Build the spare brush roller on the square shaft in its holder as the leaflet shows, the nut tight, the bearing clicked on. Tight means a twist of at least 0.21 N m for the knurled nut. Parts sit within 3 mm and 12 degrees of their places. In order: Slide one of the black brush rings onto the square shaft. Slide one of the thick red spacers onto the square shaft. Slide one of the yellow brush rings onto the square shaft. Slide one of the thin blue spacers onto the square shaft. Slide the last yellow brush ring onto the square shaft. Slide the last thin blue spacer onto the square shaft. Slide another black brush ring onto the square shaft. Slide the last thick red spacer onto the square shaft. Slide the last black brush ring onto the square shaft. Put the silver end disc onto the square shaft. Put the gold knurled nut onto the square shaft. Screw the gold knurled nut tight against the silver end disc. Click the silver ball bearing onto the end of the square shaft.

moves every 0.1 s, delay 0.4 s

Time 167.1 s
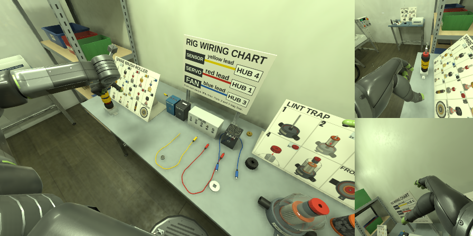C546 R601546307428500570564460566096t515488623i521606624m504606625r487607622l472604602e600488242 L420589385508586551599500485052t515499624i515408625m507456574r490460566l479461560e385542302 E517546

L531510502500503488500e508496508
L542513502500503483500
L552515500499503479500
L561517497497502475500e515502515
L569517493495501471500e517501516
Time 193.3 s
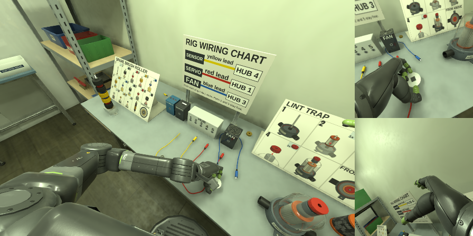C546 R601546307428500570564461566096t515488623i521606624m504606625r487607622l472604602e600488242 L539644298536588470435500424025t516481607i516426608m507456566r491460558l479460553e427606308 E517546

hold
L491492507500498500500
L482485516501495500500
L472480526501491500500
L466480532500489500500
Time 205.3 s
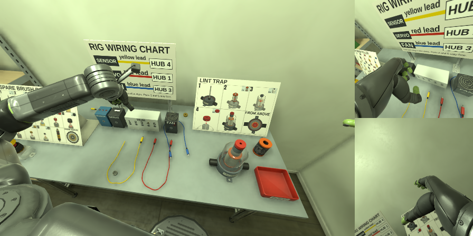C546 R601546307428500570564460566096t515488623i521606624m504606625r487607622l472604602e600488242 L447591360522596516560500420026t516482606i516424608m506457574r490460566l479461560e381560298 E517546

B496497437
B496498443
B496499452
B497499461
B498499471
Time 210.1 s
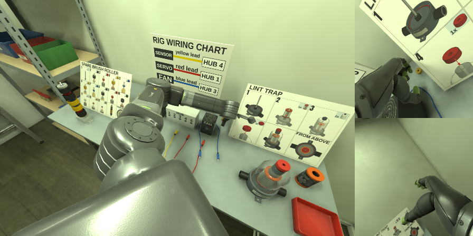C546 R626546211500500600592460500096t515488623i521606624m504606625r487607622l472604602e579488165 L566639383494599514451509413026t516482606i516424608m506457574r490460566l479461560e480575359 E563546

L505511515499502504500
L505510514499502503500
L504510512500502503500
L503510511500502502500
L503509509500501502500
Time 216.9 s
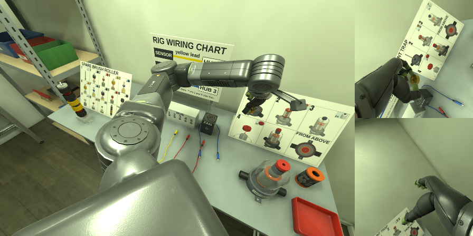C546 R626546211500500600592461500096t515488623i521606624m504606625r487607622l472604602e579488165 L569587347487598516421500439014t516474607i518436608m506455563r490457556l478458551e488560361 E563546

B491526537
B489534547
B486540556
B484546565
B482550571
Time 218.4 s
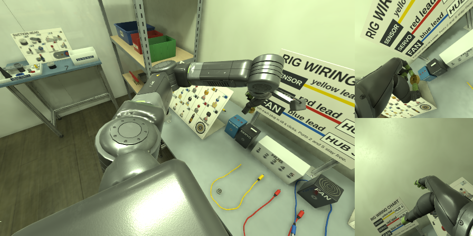C546 R626546211500501600592460500096t515488623i521606624m504606625r487607622l472604602e578488169 L568587347487598516421499439014t516474607i518436608m506455563r490457556l478458551e482560362 E563546

B487537551
Li502509495 B490529541
B493522531
B495514520
B498507509
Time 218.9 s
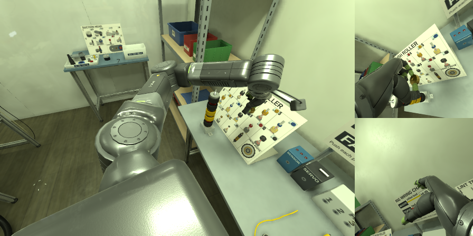C546 R626546210500501600592460500096t515488623i521606624m504606625r487607622l472604602e579488167 L569587347487598516421499439014t516474607i518436608m506455563r490457556l478458551e486560361 E563546

hold
hold
hold
hold
hold
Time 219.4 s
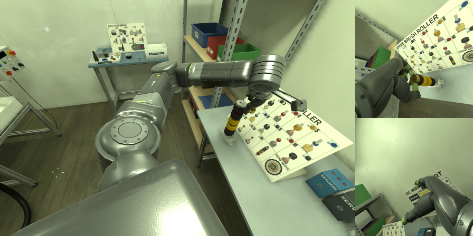C546 R627546210500500600592460500096t515488623i521606624m504606625r487607622l472604602e580488164 L569587346487598516421500439014t516474607i518436608m506455563r490457556l478458551e490560361 E563546

hold
hold
hold
E499501
E484503
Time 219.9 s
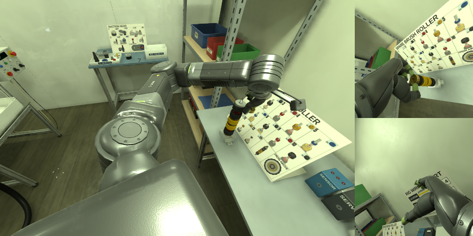C546 R626546211500500600592461500096t515488623i521606624m504606625r487607622l472604602e579488165 L569587347487598516421500439014t516474607i518436608m506455563r490457556l478458551e488560361 E563546

E455509
E422514
E400519
E396519
E414516
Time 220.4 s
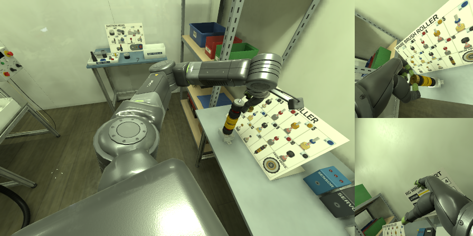C546 R627546218494500600592460505096t515488623i521606624m504606625r487607622l472604602e582488170 L562587351486598515425500434014t516474607i518436608m506455563r490457556l478458551e481559361 E560546

E446510
hold
hold
hold
hold
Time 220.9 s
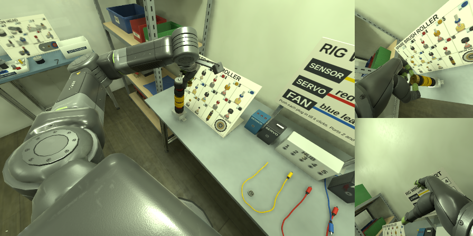C551 R619544278450500587580461546096t515488623i521606624m504606625r487607622l472604602e599486215 L501585367481598508462500408014t516474607i518436608m506455563r490457556l478458551e424558340 E533551

hold
Lt501497498
hold
Le497489500
Le494479499
Le495477499
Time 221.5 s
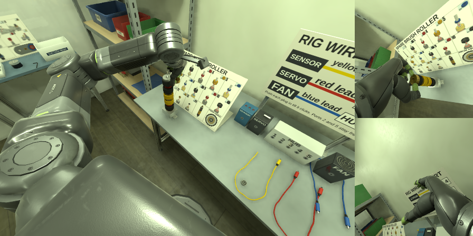C552 R617544282448500585578461548096t515488623i521606624m504606625r487607622l472604602e600486218 L496585368481598507465500406014t516474607i518436608m506455563r490457556l478458551e420557338 E531552

Le495477499
Re498501500 Le496478498
Le498477498
Le497477497
Le499478497
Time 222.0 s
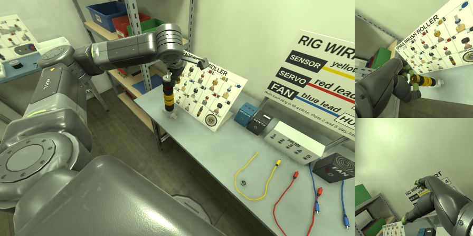C552 R617544282448500585578461548096t515488623i521606624m504606625r487607622l472604602e600486218 L496585367480598507465499406014t518474607i518436608m506455563r490457556l478458551e419549337 E531552

Le498478496
Le500480497
hold
hold
hold
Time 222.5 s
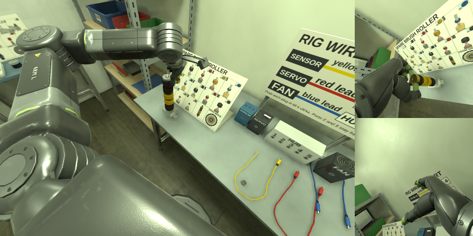C552 R617543282448500585578460548096t515488623i521606624m504606625r487607622l472604602e600485218 L496585367481598507465500406014t518474607i518436608m506455563r490457556l478458551e417537336 E531552

hold
hold
L498490501500497500500
L496483502500493500500t498497498
L495483504500490500500e505490500
L495489505500489500500e506492501
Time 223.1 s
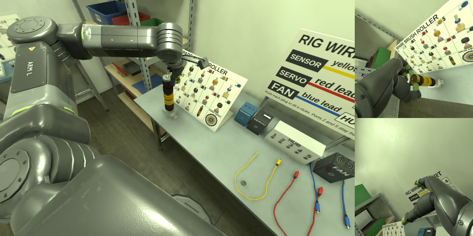C552 R617544282448500585578461548096t515488623i521606624m504606625r487607622l472604602e600486218 L496585367481598507465500406014t518474607i518436608m506455563r490457556l478458551e418535336 E531552

L494493506500488500500e505493501
L494494506500488500500e505497502
L494495506501489500500e506498502
L495496506501489500500e506498502
L494497507500489500500
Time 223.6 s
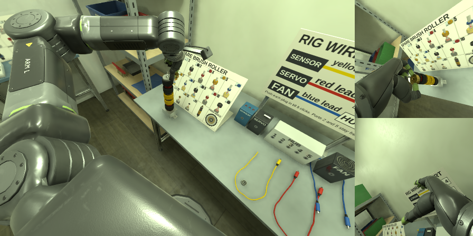C552 R617544282448500585578460548096t515488623i521606624m504606625r487607622l472604602e600486218 L494579370480598504478500402014t517474607i518436608m506455563r490457556l478458551e420531336 E531552

L494497508500488500500
L493497509500488500500
L493498511500489500500
L490499514500489501500
L489500515500489501500
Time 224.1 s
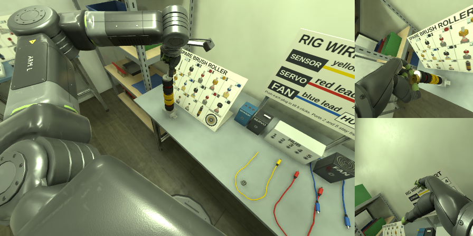C552 R617544282448500585578461548096t515488623i521606624m504606625r487607622l472604602e600486218 L491577373480598500499500400014t517474607i518436608m506455563r490457556l478458551e422530337 E531552

L489506514500490500500
L492510511501493500500
L495508507
hold
L499499499500500500500
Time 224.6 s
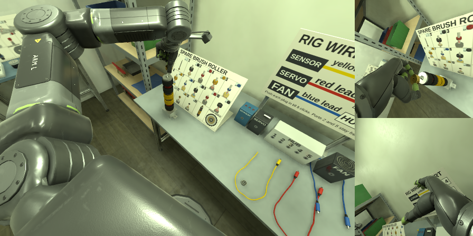C552 R617544282448500585578461548096t515488623i521606624m504606625r487607622l472604602e600486218 L487577380480598495519499402014t517474607i518436608m506455563r490457556l478458551e424531338 E531552

hold
L500499498t499495497i501511495m500500501l500500501
L500503498t500487494i503518490m500500502r500501501
L500507499t502478489i505524484
L499508499i506525483m500499500
L499507499t502475487i506526482m500500499r499499499
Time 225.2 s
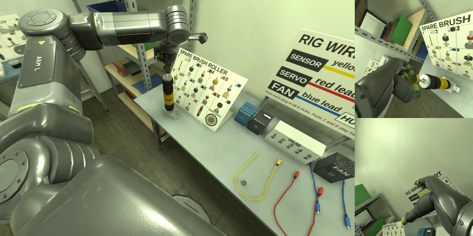C552 R617544282448500585578461548096t515488623i521606624m504606625r487607622l472604602e600486218 L485580382480598495523500403014t517474607i518436608m506455563r490457556l478458551e424532338 E531552

L500507499
L500508499i506526482m500500499
L500508499e500500500
L500507499
L500505499
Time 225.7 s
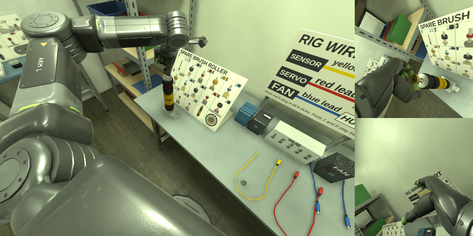C552 R617544282448500585578461548096t515488623i521606624m504606625r487607622l472604602e600486218 L485584382480598495523500403014t517474608i518436608m506455564r490457557l478458551e424534338 E531552

L500505499500504500500
L500502499500522499500
L500501499500542499500
L499501499500553500500e455509479
L498501499500555500500
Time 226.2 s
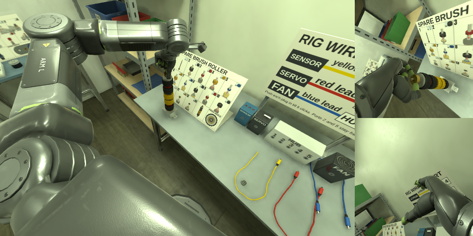C552 R617543282448500585578461548096t515488623i521606624m504606625r487607622l472604602e600485218 L485588382480598495523500403013t517474608i518436609m506455563r489457556l478458551e424534338 E531552

L499501499500553500500
L500501499500551499500
L501501500500548499500
L501501500500546499500
L501501499500544499500
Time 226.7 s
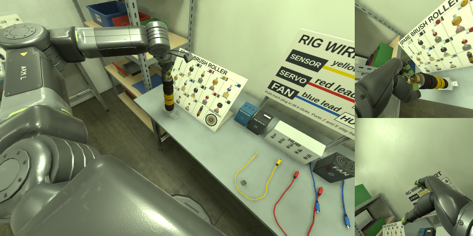C552 R617544282448500585578460548096t515488623i521606624m504606625r487607622l472604602e600486218 L486589383482598510450499414013t517474608i518436608m506455563r489457556l478458551e406539330 E531552

L500501499500543499500
L500501499500543499500
L500501499500546500500
L500501499500551500500
L501501499500555499500e536500523
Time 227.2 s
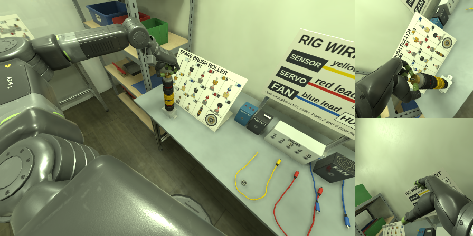C552 R617544282448500585578460548096t515488623i521606624m504606625r487607622l472604602e600486218 L487589383495598520403500477013t517474608i518436609m506455563r489457556l478458551e402543327 E531552

L501501498499557499500
L500501498500557500500
L500501498500558500500e556498522
L500501499499544500500t500487494i503515492
L500502500499521501500t500500501i500501500
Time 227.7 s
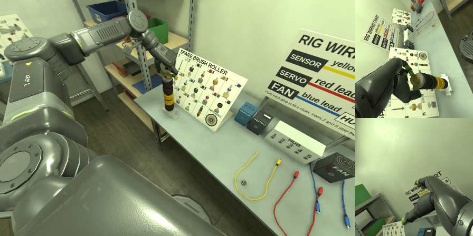C552 R617544282448500585578460548096t515488623i521606624m504606625r487607622l472604602e600486218 L488588383512598517419500558013t517474608i518436609m506455563r489457556l478458551e416544336 E531552

L499502500500503501500t500501500i500499500
L498502500500496501500t500502500i500498500
L498502500500496500500t500503500i500498500
L499500499t500503500i500498500
Lt499508500i498490499m500501504r500502503l501502502
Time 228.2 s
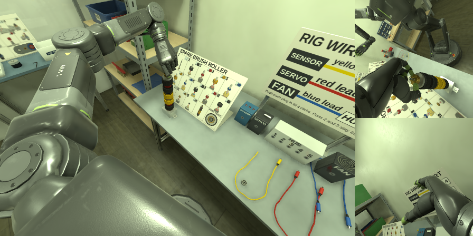C552 R617543282448500585578461548096t515488623i521606624m504606625r487607622l472604602e599485218 L488588382520598505474500596014t517474608i518436609m506455563r489457556l478458551e432542342 E531552

Lt499505499m500501506r500501503l500501503
Lt499502499i499494499r500502506l501502505
Lt500499499m500500506
Lm500500505r500500504l500500502
Lm500501505r500500502l500500502
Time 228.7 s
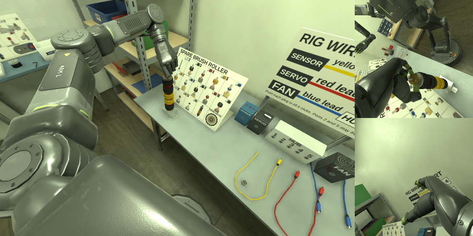C552 R617543282448500585578461548096t515488623i521606624m504606625r487607622l472604602e599485218 L488589382520598506470500595024t517480608i517429608m506456565r490458558l478459552e431543342 E531552

Lr500500502
Lr500500502
Ll501500502
Lr500501501
L499499498500496500500
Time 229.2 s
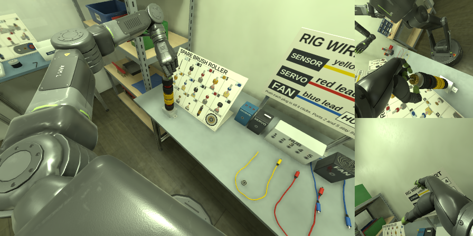C552 R617543282448500585578461548096t515488623i521606624m504606625r487607622l472604602e599485218 L488589382520598506470500595025t517481607i516425608m506457574r490459564l478461558e431543342 E531552

L499499498499478502500r500501501
L499499499498457503500
L498498499497446503500e453497480
L498498499497443502500
L499498499497442502500
L500499499496443501500
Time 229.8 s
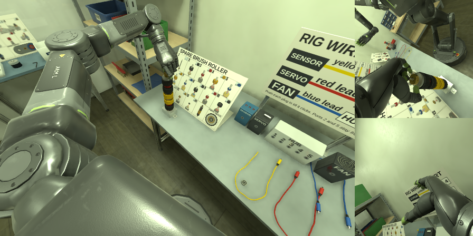C552 R617543282448500585578461548096t515488623i521606624m504606625r487607622l472604602e599485218 L487589382515598510443500582025t517481607i516425608m506457574r490460566l479461560e423543339 E531552

L500498499496446500500
L500499499497450499500e478497484
L500498499497452498500
L500498499497454498500
L500500499497454498500
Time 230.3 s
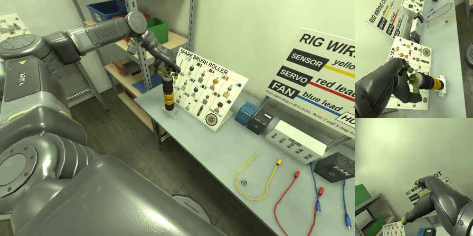C552 R617543282448500585578460548096t515488623i521606624m504606625r487607622l472604602e600485218 L486589382499599510400499499025t517481607i516425608m506457574r490460566l479461560e405542329 E531552

L500499499498453498500e502494501
L500498498498453497500
L500498498498450497500
L500499499499446497500
L501499499500444499500e534487521
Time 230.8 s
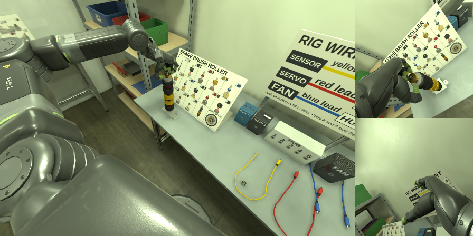C552 R617544282448500585578460548096t515488623i521606624m504606625r487607622l472604602e600486218 L486590382497600503433500426025t517481607i516425608m506457574r490460566l479461560e402542326 E531552

L501500499500443500500
L501499499500442501500
L501499498499442501500e551490521
L501500498499443501500e551485516
L501500498499444501500i500501500e550478510
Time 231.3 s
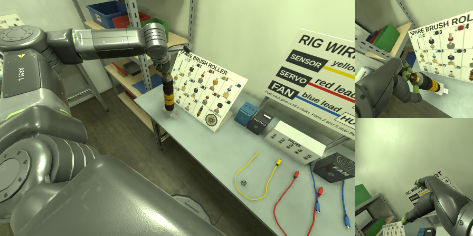C552 R617544282448500585578460548096t515488623i521606624m504606625r487607622l472604602e600486218 L486589381501600500520500402025t517481607i516425608m506457574r490460566l479461560e414537334 E531552

L501499498500458501500t500496500i500505500e538481505
L500497498500480501500
Li500505500
Li500505500
Li500505500
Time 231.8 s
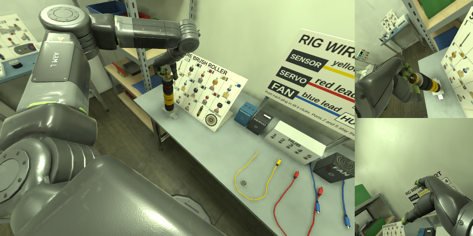C552 R617544282448500585578461548096t515488623i521606624m504606625r487607622l472604602e600486218 L486590381500600500591500458024t517480607i516426608m506457574r490460566l479461560e437529341 E531552

Lt501497500i501505500
Lt501496500i501505500
Lt501496500i501505500
Lt500495498i501506497m500500499r500500499l500500499
Lt501485494i503514492m500500497r500500497l500500498
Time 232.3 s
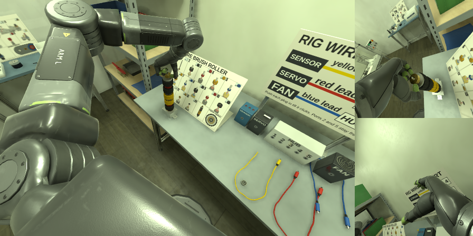C552 R617544282448500585578460548096t515488623i521606624m504606625r487607622l472604602e600486218 L486589381500600500592500462016t517476607i517434608m506457574r490460566l479461560e439529341 E531552

Lt502477488i504521485l501500497
Lt502476488i504522485m500500497r500500497
L499499500500516500500t502474487i504524484m500500497r500500497l501499498
L499500500500538499500i504525484m500500497l501500498e471496492
L498500500500553499500m500500497r500500497l500500498
L498500499500557500500m500500497l500500498
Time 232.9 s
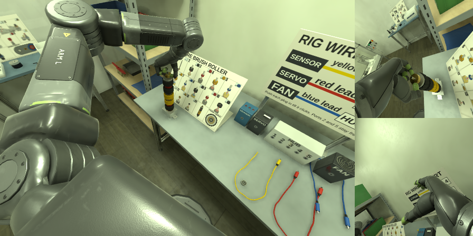C552 R617544282448500585578461548096t515488623i521606624m504606625r487607622l472604602e600486218 L486590381500600500592500461012t518473607i519436608m506457571r490460563l479461557e439529341 E531552

L498500500500557500500m500500497r500499497l500500498
L499500500500558499500e449514478
L499500500500557499500t502475486m500500497r500499498l500499498
L500500499500555499500
L500500499500552499500
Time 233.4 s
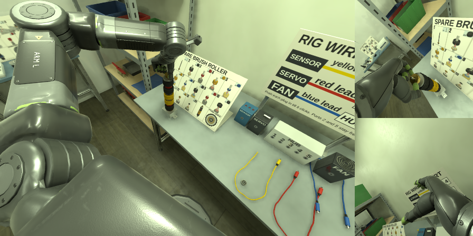C552 R617543282448500585578460548096t515488623i521606624m504606625r487607622l472604602e600486218 L486589382500600499533500405012t518473607i518436608m507457566r490460559l479460554e419530335 E531552

L500500499500547499500m500499499r500499499l500499499e482510488
L500500499500544499500
L501500499500542499500
L501501499500542500500m500499500r500499499
L501501499500542500500
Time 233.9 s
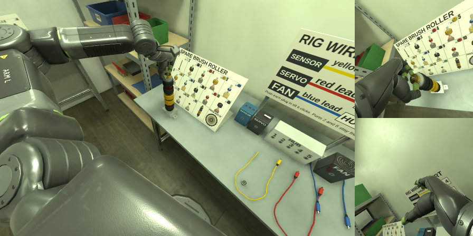C552 R617543282448500585578460548096t515488623i521606624m504606625r487607622l472604602e600485218 L486589382500600500444500417012t518473607i518435608m507457563r490459557l478459552e402537326 E531552

L500501499499545500500
L500501499499547500500
L500501499499550500500
L500501499500555500500e542502525
L499501498500558500500
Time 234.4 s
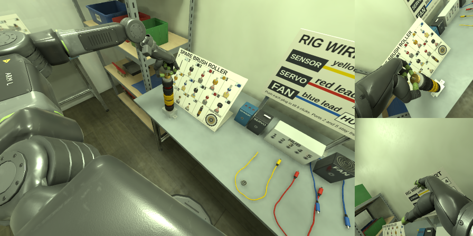C552 R617544282448500585578461548096t515488623i521606624m504606625r487607622l472604602e600486218 L487589382500600500402500478013t518473607i517435609m506455563r490458556l478458551e405539328 E531552

L499501498499558501500e557498523
L499501498499558501500
L499501497500558501500t501476488i505524484r500499500
L499501497500544501500t500488495i502513494
L499500498t500500499i500501500r500501500
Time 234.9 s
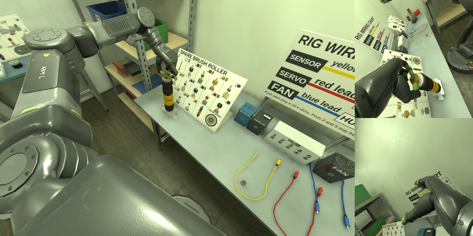C552 R617544282448500585578461548096t515488623i521606624m504606625r487607622l472604602e600486218 L487590382501600501426500567013t518473607i517435609m506455563r490458556l478458551e426540340 E531552

L498500499499502501500t500501500i500499500r500501500
L498500499499495501500t500502500i500498500
L498500499500495501500t500503500i500498500
Lt500504500i500497500
Lt499508500i499490499m500501505r500502502l500500502
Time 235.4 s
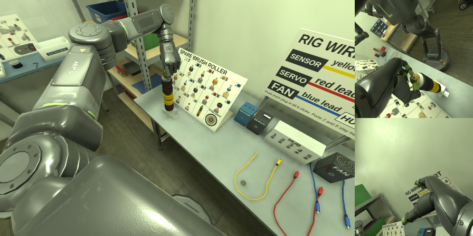C552 R617544282448500585578461548096t515488623i521606624m504606625r487607622l472604602e599485218 L487589382501600500474500597014t518473607i517434609m506455563r490458556l478458551e442541344 E531552

Lt499505500i499492499m500500506r500501506l501502505
Lt499503499i499495499m500500506r500500505l500501503
Li500500499m500500506r500500504l501502505
Lm500501505l500501504
L500499499500495500500r500500502
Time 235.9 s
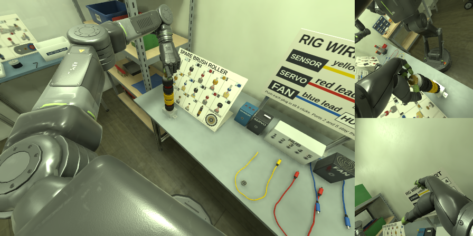C552 R617544282448500585578461548096t515488623i521606624m504606625r487607622l472604602e600486218 L487590381500600500470500595025t517481607i517425608m507456567r490460559l478459553e441541344 E531552

L500499500500476500500m500500502r500500502l500500502e478498495
L499499500500456500500
L497498500500445500500r500500502e444497483
L497498499500443499500
L497498499500442499500r500500502
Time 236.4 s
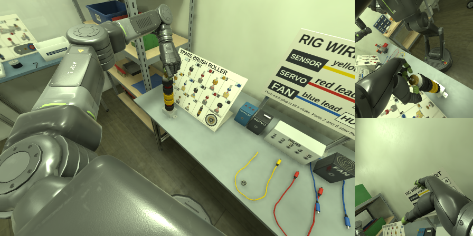C552 R617544282448500585578461548096t515488623i521606624m504606625r487607622l472604602e600486218 L487590382500600500458500591025t516481606i517425607m506456574r490459563l478461559e438541343 E531552

L498498499501443499500e451497474
L500499499500447499500
L501498498500450499500
L500499498500453500500
L500498499501456500500
